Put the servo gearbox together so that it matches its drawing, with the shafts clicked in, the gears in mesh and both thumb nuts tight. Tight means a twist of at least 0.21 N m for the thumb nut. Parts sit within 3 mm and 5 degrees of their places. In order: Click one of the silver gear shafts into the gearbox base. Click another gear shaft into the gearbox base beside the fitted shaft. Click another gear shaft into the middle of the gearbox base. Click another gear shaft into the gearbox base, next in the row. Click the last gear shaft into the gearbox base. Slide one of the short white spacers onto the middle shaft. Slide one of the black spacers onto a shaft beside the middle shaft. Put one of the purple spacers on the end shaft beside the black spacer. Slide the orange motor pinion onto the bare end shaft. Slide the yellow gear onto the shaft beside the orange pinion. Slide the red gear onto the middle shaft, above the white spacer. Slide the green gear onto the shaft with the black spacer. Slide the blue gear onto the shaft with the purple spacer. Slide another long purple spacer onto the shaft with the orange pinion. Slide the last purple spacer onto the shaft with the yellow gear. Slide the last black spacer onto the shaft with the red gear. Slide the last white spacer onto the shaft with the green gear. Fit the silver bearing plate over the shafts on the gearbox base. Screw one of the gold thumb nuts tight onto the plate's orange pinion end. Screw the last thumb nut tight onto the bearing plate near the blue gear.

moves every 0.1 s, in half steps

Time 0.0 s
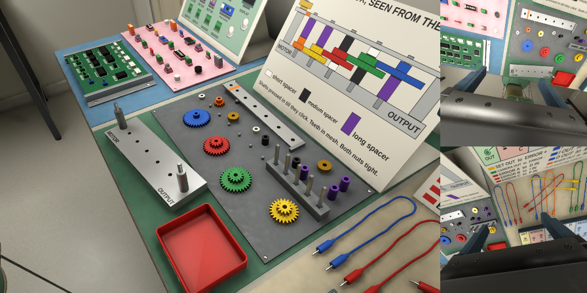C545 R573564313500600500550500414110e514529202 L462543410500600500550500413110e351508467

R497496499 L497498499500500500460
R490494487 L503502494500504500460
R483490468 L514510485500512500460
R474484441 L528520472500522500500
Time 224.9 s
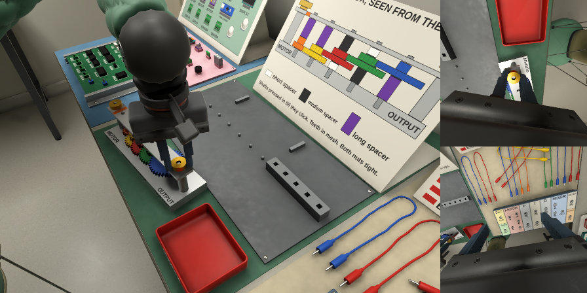C545 R555555271500600500550500414110e498540167 L477602343500600501402500479025e416532453

L497500499500604500500
L497500499500604500500e517548509
L497500499498604501500e514544508
L496500500500604500500
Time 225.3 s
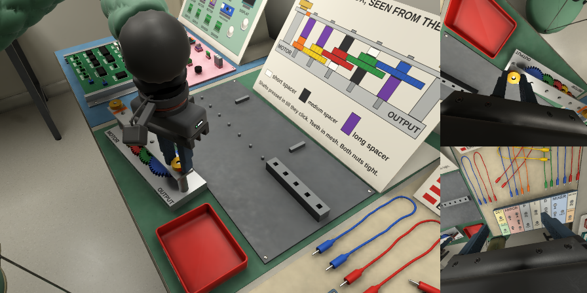C545 R555555271500600500550500414110e498540167 L477602343500600500422500563025e418540455

L496500500500604500500e515546505
L496500500498604501500
L496500500500604500500e514544504
L496500500500606500500
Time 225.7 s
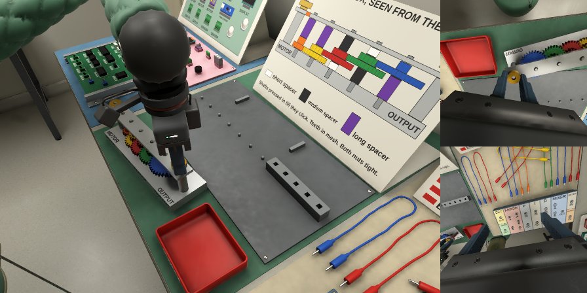C545 R555555271500600500550500413110e498540167 L477602343501600500490500599025e420549456

L496500500500606500500e513540502
L496500500500600500500
L497500502500568500500
L497502502500534500512
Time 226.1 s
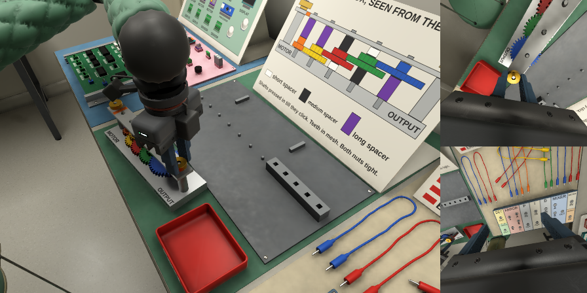C545 R555555271500600500550500413110e498540167 L477602343501600500555500584025e422555456

L497500502500514500500
hold
hold
L497498499
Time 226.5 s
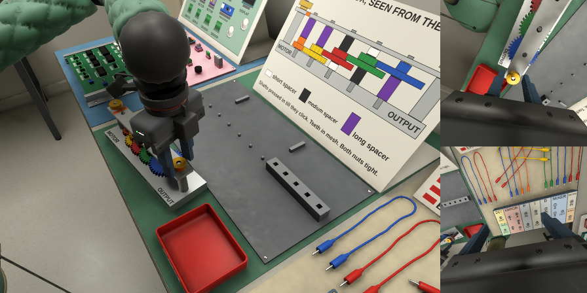C545 R555555272500600500550500414110e498540167 L477602343500600500560500580037e422556457

hold
hold
hold
L498496501500454500500e501486495
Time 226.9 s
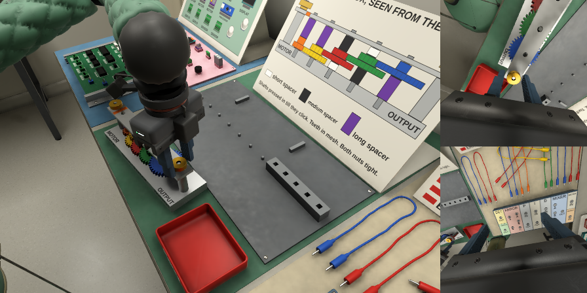C545 R555555271500600500550500413110e498540167 L477602343500600500557500582037e422556456

L498496501500408500500
L496496500500390500500e495470496
L496498500500392500500
L498496501500392500500e495470496
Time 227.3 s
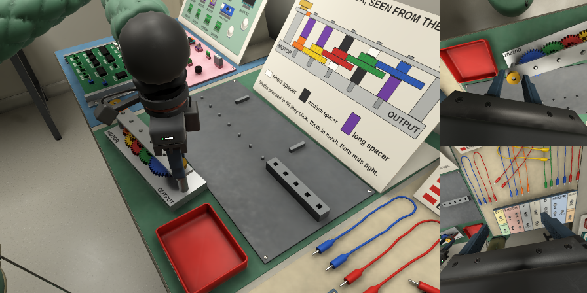C545 R555555271500600500550500413110e498540167 L477602343500600500479500598037e421549456

L498498501500390500500
L497496502500390500500e495466491
L497496499500390500500
L497496499500392500500e497468490
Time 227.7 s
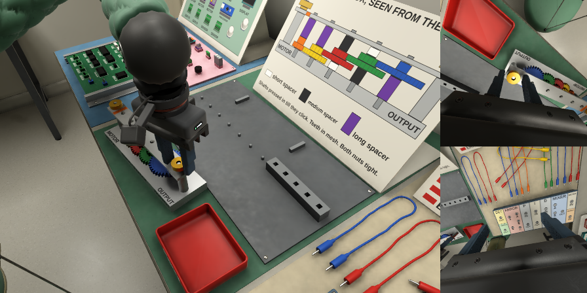C545 R555555271500600500550500413110e498540167 L477602343500600500414500550037e418540454

L498498501499394498500
L497496502500392500500e494464490
L496496500500390500500
L497496499500390500500e495462484
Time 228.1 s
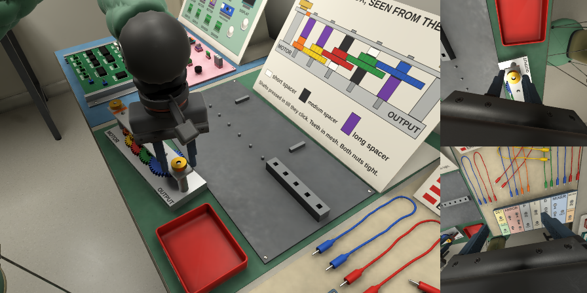C545 R555555271500600500550500414110e498540167 L477602343500600500402500480037e416531452

L498498501500394500500
L498496501500390500500e494460482
L497496502500392500500
L496496500499390498500e492458479
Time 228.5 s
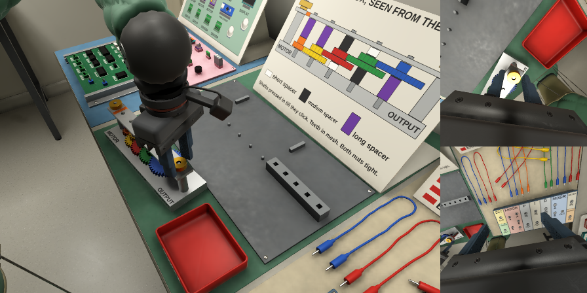C545 R555555271500600500550500413110e498540167 L477602343499600500457500410037e413522449

L497498499499390498500
L497496499500392500500e494456474
L498496501500390500500
L498496501500390500500e492452470
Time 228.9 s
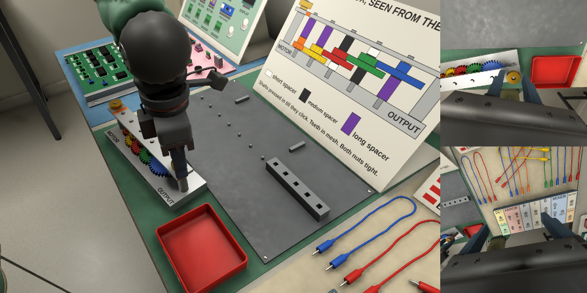C545 R555555271500600500550500413110e498540167 L477602343500600500538501407037e410511444

L496498500500392500500
L496496500500392500500e492450463
L498496501499392498500
L498496501499392498500e490448455
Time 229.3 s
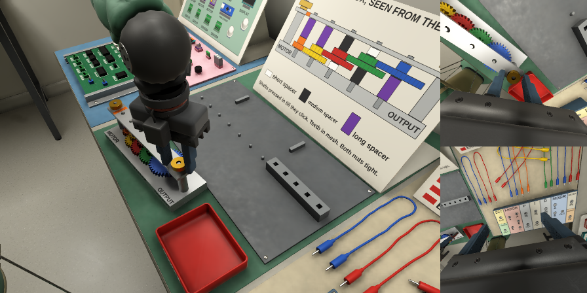C545 R555555271500600500550500413110e498540167 L477602343500600500594500465037e406498436

L497498502500398500500
L498496501500424500500
L497496499500454500500e504480475
L497498502500480500500
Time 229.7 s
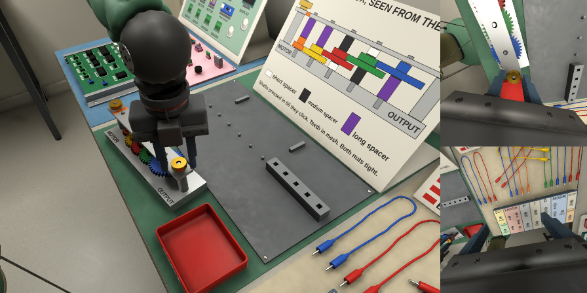C545 R555555271500600500550500413110e498540167 L477602343499600500599501514037e403489429

hold
hold
L497496499499500498463
hold
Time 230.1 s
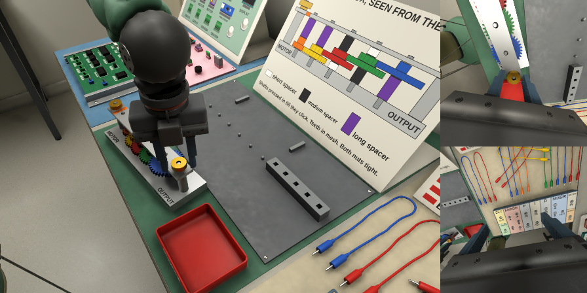C545 R555555271500600500550500413110e498540167 L477602343500600499599500514035e402488428

L497498499500500500500
hold
hold
hold
L498498501500546500500
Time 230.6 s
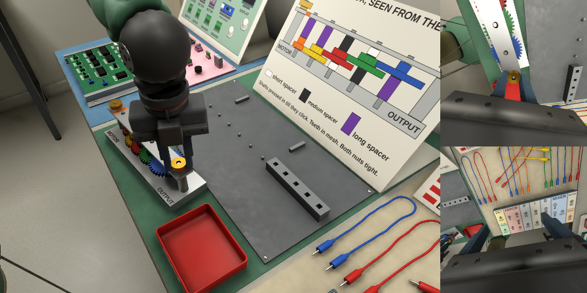C545 R555555271500600500550500414110e498540167 L477602343500600500600500510025e402488428

L497498502500592500500e528560544
L497498502500608500500
L497498499500610500500e533568543
L497498499500608500500
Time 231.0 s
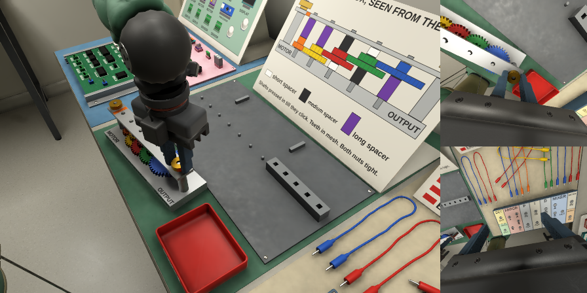C545 R555555272500600500550500413110e498540167 L477602343500600500576500435025e406500438

L497498499500610500500e529566534
L496498500500610500500
L496498500500610500500e526564529
L496498500500610500500e526560524
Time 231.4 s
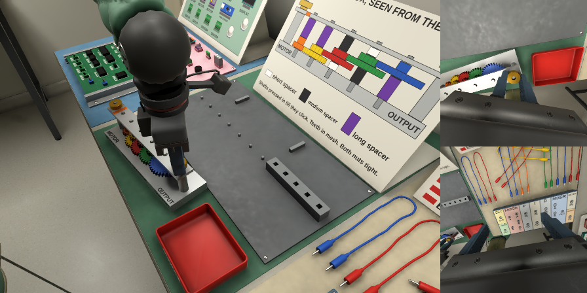C545 R555555271500600500550500413110e498540167 L477602343500600500504500400025e410513445

L497498499500610500500
L497498499500610500500e525558518
L497498499500608500500
L496498500500606500500e522554513
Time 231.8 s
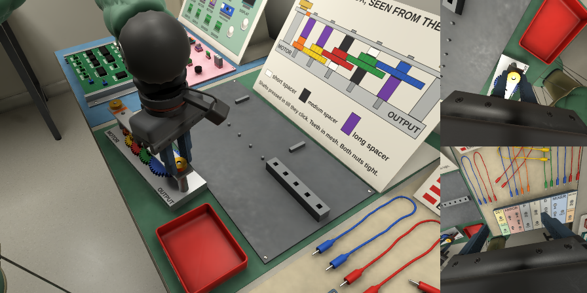C545 R555555271500600500550500413110e498540167 L477602343500600500429500430025e414524450

L497498502500608500500
L496498500500608500500e519550509
L497498499500606500500
L497498499500610500500e520548507
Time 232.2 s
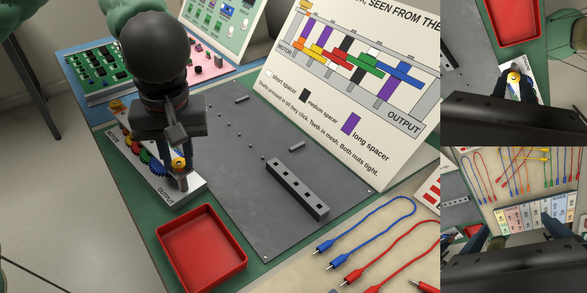C545 R555555271500600500550500413110e498540167 L477602343500600500400500505025e416534453

L497498499500608500500
L497498502500610500500e516544504
L496498500500608500500
L496498500500606500500
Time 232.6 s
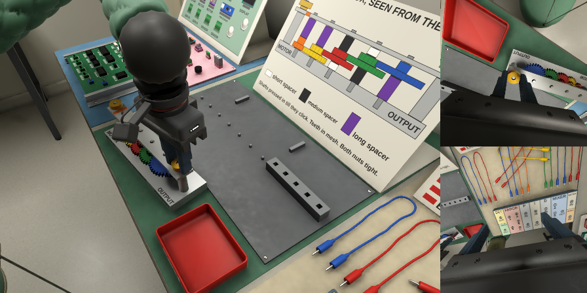C545 R555555271500600500550500413110e498540167 L477602343500600500436500577025e419542455

L497498499500610500500e517544501
L497498499500608500500
L496498500500608500500e514542501
L497498502500606500500
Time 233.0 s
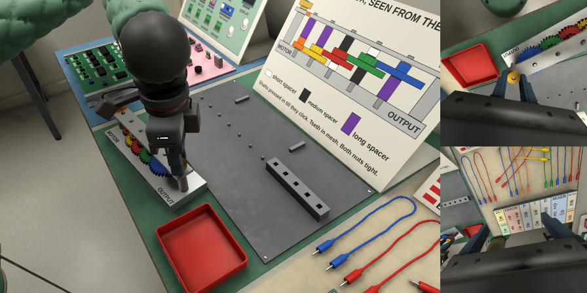C545 R555555271500600500550500413110e498540167 L477602343500600500513500599025e421551456

L497498502500602500500e512538500
L496498500500570500500
L496498500500536500512
L496498500500514500500
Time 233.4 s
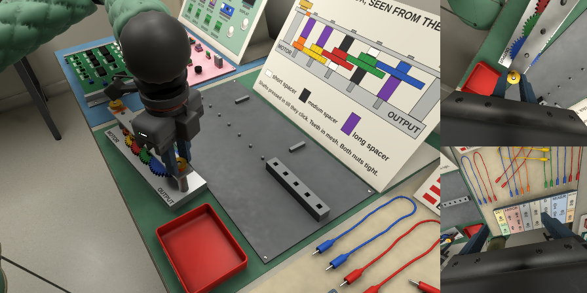C545 R555555271500600500550500413110e498540167 L477602343500600500555500584027e422556456

hold
L498498501
hold
hold
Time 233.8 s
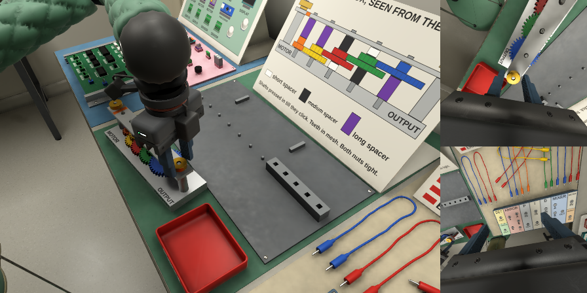C545 R555555271500600500550500414110e498540167 L477602343500600500555500583037e422556456

hold
L497498499500454500500e501488497
L497498499500406500500
L496496500500390500500e495470496
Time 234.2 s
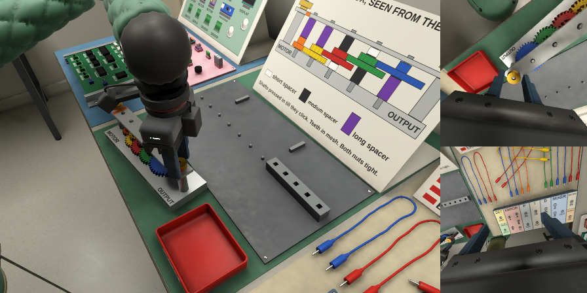C545 R555555271500600500550500413110e498540167 L477602343500600500513500599037e422553456

L496496500500392500500
L497496502500392500500e495472496
L498496501499390498500
L498496501500392500500e494468494
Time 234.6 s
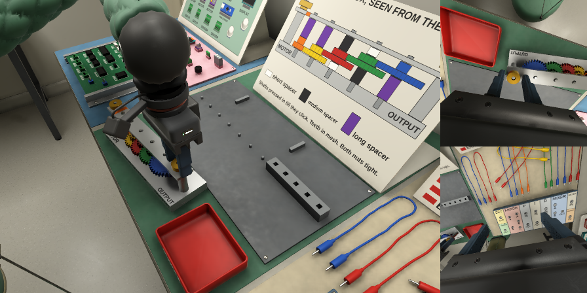C545 R555555271500600500550500413110e498540167 L477602343500600500435500576037e419545456

L498498501500392500500
L497496499500390500500e496466489
L496496500500390500500
L497496502500390500500e494464490
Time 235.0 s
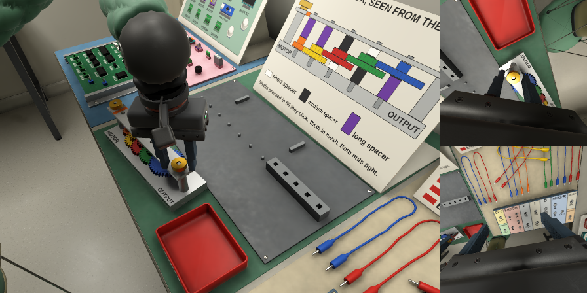C545 R555555271500600500550500413110e498540167 L477602343500600500400500503037e417536454

L498496501500392500500
L497496499500392500500e496464486
L497498499500390500500
L497496499500392500500e494460482
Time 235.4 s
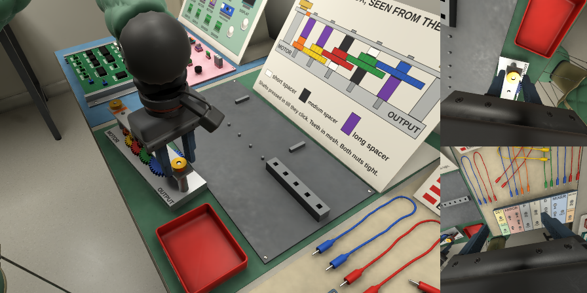C545 R555555271500600500550500413110e498540167 L477602343500600500430500429037e415527451

L497496502500390500500
L497496502500388500500e492458479
L498498501500390500500
L498496501500390500500e494454474
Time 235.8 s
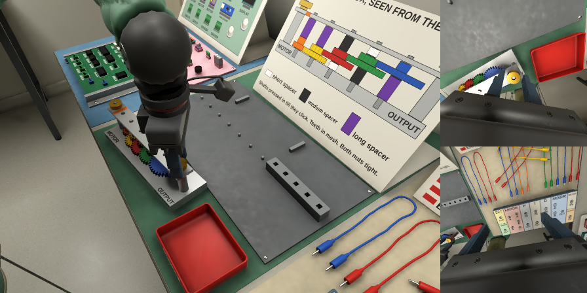C545 R555555271500600500550500413110e498540167 L477602343499600500507500400037e412516447

L497496499499390498500
L497496499499392498500e492454470
L497498502500398500500
L497496502500422500500e496466474
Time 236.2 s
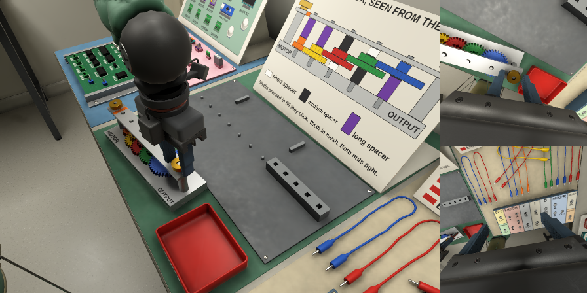C545 R555555271500600500550500413110e498540167 L477602343499600500575501434037e408504441

L498496501500454500500
L497496499500480500500
hold
hold
L497498502500502500463
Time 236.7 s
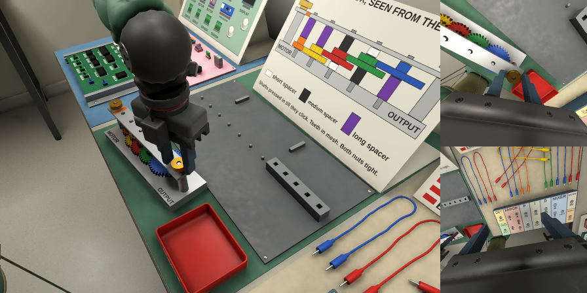C545 R555555271500600500550500413110e498540167 L477602343499600500584501445037e407501438

hold
hold
hold
hold
hold
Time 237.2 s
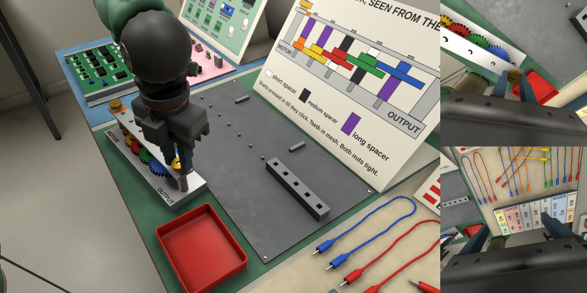C545 R555555271500600500550500413110e498540167 L477602343499600500583501445025e407501439

L497498499499542498500e516530511
L497498499499586498500
L497498499500602500500e527560530
L497498499500606500500
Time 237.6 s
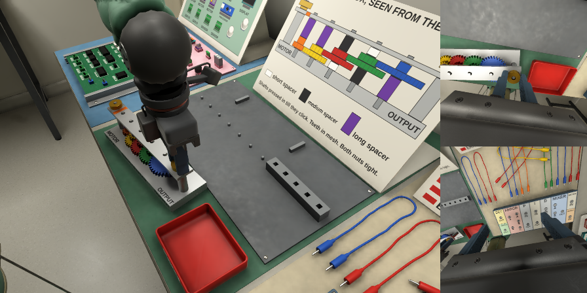C545 R555555272500600500550500414110e498540167 L477602343500600501537501407025e409509443

L497498499500606500500e524558525
L497498499498604501500
L497498499500602500500e522556522
L497498499500604500500e520552518
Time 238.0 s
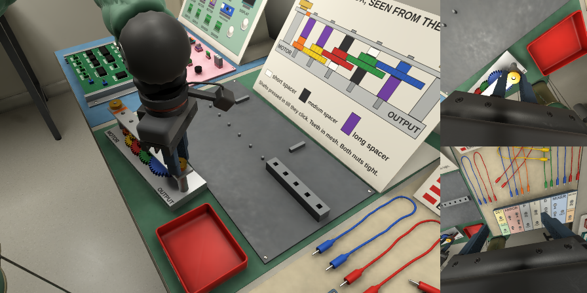C545 R555555271500600500550500414110e498540167 L477602343500600501459501409025e413520448

L497498499498604501500
L497498499498600501500e520552514
L498498501500604500500
L498498501500604500500e519550512
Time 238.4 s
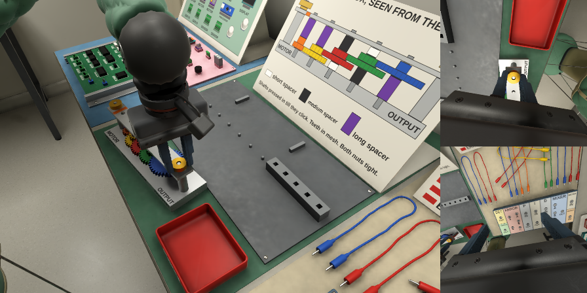C545 R555555271500600500550500414110e498540167 L477602343500600501410500456025e415530452

L497498499500602500500
L497498499500604500500e517546509
L497498499498604501500
L497498499500600500500e516544507
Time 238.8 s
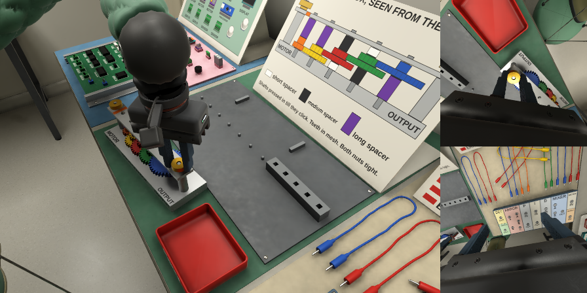C545 R555555271500600500550500413110e498540167 L477602343500600500409500541025e418539454

L497498499500604500500
L497498499500602500500e515544505
L497498499500602500500e514538501
L497498499500602500500
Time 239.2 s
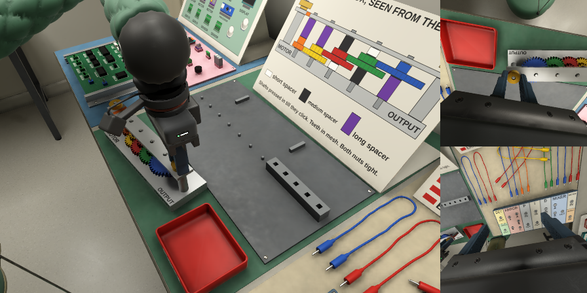C545 R555555271500600500550500413110e498540167 L477602343500600500464500593025e420546456

L497498499500606500500e514544504
L497498499500604500500
L497498499500602500500e512534500
L497498499500596500500
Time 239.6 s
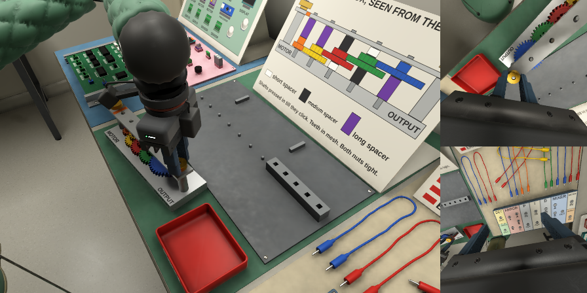C545 R555555271500600500550500413110e498540167 L477602343500600500541500591025e422554456

L497498499500566500500
L497498499500532500512
L497498499500512500500
hold
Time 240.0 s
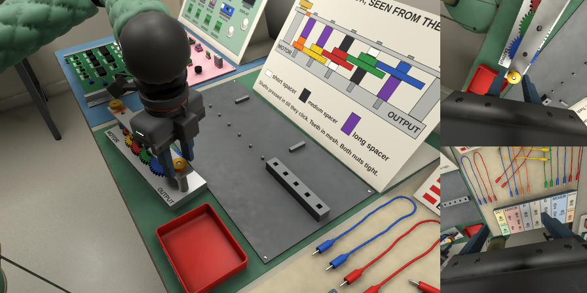C545 R555555271500600500550500413110e498540167 L477602343500600500561500579037e423557456

hold
L497498502
hold
hold
hold
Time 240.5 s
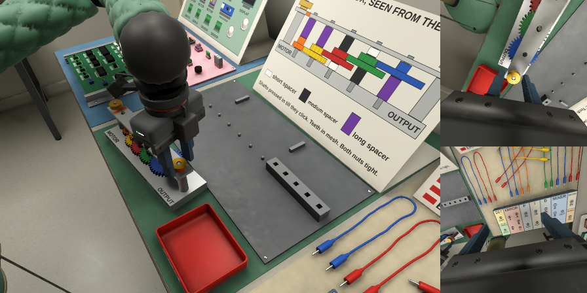C545 R555555271500600500550500413110e498540167 L477602343500600500561500579037e422557456

L497496499500454500500e501488497
L497496499500408500500
L498496501500394500500e496476498
L497498502500392500500e495472496
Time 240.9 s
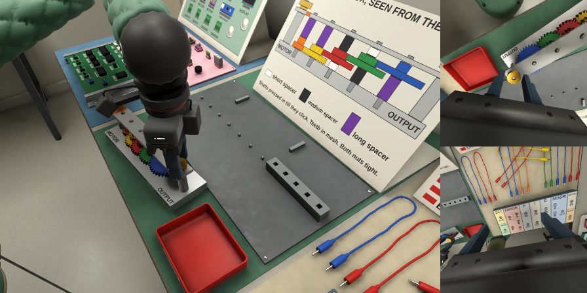C545 R555555271500600500550500413110e498540167 L477602343500600500501500600037e421552456

L497496502500392500500
L498498501500392500500e495472496
L497498499499394498500
L497496499500390500500e495466491
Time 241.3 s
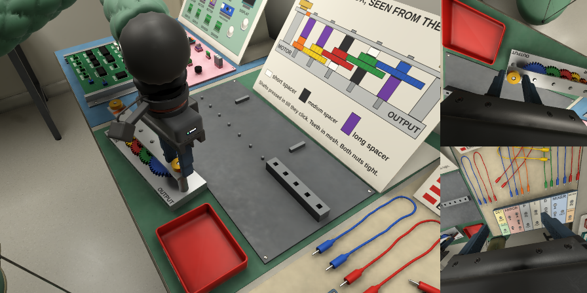C545 R555555271500600500550500413110e498540167 L477602343500600500428500569037e419544455

L498496501500392500500
L497496502500390500500e496466489
L496498500500392500500
L497496499500390500500e497464488
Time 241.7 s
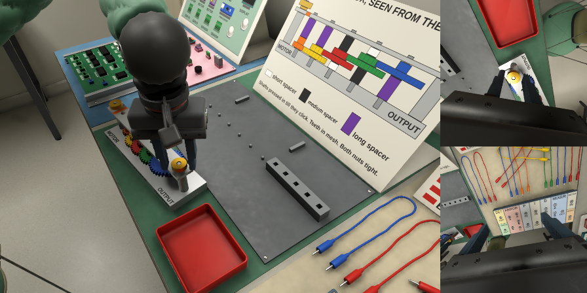C545 R555555271500600500550500413110e498540167 L477602343500600500400500492037e417536454

L498498501500390500500
L498496501500392500500e494462485
L496498500500394500500
L497496499500392500500e494460482
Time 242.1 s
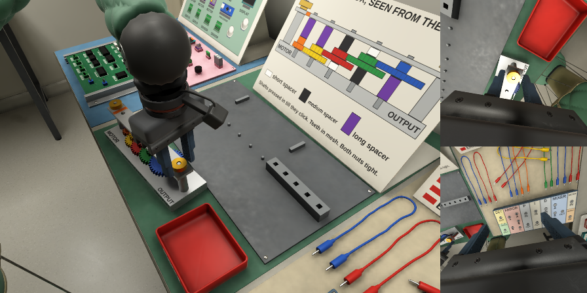C545 R555555271500600500550500413110e498540167 L477602343500600500437500422037e414526451

L498496501500392500500
L497496502500390500500e492458479
L496498500499392498500
L497496499499390498500e492456475
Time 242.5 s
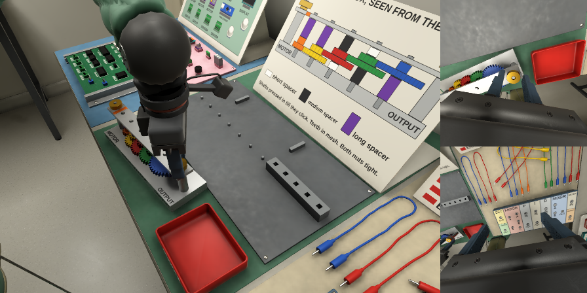C545 R555555271500600500550500413110e498540167 L476602343500600500517500401037e411516447

L498496501500392500500
L498496501500394500500e495454468
L497498499500392500500
L496496500500392500500e491448461
